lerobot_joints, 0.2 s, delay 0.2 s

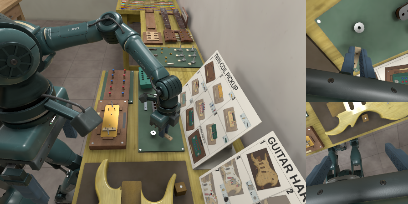R joints 146 48 -112 105 -50 102 -126, 364 -220 1163, 0 0 -100, 0 -100 0, 110. L joints 105 11 -119 67 -66 73 13, 558 68 905, 1 1 -100, 58 81 1, 12. Torso joints 344. Base. Camera 525 -386 1471, -2 73 -68, 100 7 5
{"right_j1.pos": 145.5, "right_j2.pos": 48.0, "right_j3.pos": -111.7, "right_j4.pos": 105.0, "right_j5.pos": -50.2, "right_j6.pos": 101.8, "right_j7.pos": -125.9, "right_grip.pos": 100, "left_j1.pos": 105.1, "left_j2.pos": 11.1, "left_j3.pos": -118.5, "left_j4.pos": 66.8, "left_j5.pos": -66.1, "left_j6.pos": 73.4, "left_j7.pos": 13.0, "left_grip.pos": 11, "t1.pos": 343.8, "forward.pos": 0.0, "left.pos": 0.0, "turn_left.pos": 0.0}

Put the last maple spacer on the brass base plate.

{"right_j1.pos": 145.5, "right_j2.pos": 48.0, "right_j3.pos": -111.7, "right_j4.pos": 105.0, "right_j5.pos": -50.2, "right_j6.pos": 101.8, "right_j7.pos": -125.8, "right_grip.pos": 100, "left_j1.pos": 116.2, "left_j2.pos": 24.1, "left_j3.pos": -123.6, "left_j4.pos": 95.6, "left_j5.pos": -66.9, "left_j6.pos": 67.5, "left_j7.pos": 40.9, "left_grip.pos": 8, "t1.pos": 343.8, "forward.pos": -0.1, "left.pos": 0.1, "turn_left.pos": 0.0}
